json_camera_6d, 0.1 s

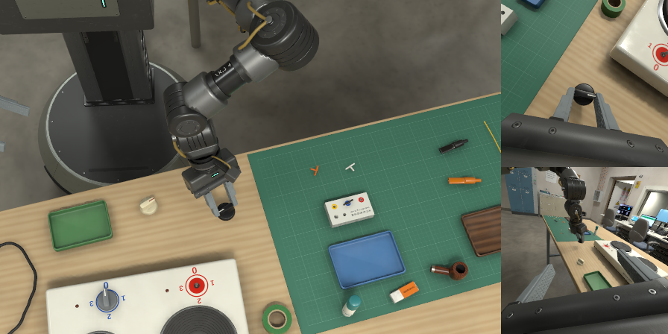R -483 -80 1414, 95 31 7, -16 63 -76, 110. L -58 83 1518, 25 73 63, -84 49 -24, 35. Camera 2290, 3 -41 -91
{"right": {"position": [-0.483, -0.080, 1.414], "rotation": [0.280, -0.707, -0.650, -0.155, 0.635, -0.757], "gripper": 0.110}, "left": {"position": [-0.058, 0.083, 1.518], "rotation": [0.491, 0.467, -0.736, -0.835, 0.493, -0.244], "gripper": 0.035}}

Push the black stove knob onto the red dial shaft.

{"right": {"position": [-0.483, -0.080, 1.414], "rotation": [0.281, -0.706, -0.650, -0.155, 0.635, -0.757], "gripper": 0.110}, "left": {"position": [-0.059, 0.080, 1.489], "rotation": [0.298, 0.550, -0.780, -0.946, 0.280, -0.164], "gripper": 0.001}}
